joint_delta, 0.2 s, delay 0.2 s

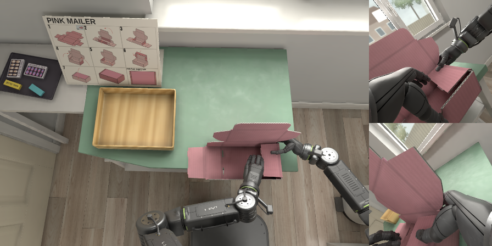R joints 19 33 -41 75 127 -40 -6, 489 -74 845, -23 96 -15, 96 19 -21, 48, tips 15 9 105, 18 69 106, 3 70 105, -11 70 102, -23 72 92. L joints 23 32 -75 121 -18 -64 74, 389 -12 851, 26 -23 -94, -91 26 -32, 81, tips 13 8 104, 17 -87 105, 4 -87 105, -11 -87 102, -23 -85 88. Torso joints 775. Base. Camera 282 252 1829, 28 1 -96, 2 -100 0

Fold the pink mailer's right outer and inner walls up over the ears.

R499493505485503492486510t494493500i500503500m500502500r500503500l500501500 L549451507421667522482499t500500500i500500501m500501500r500500500l500499500 B500500500
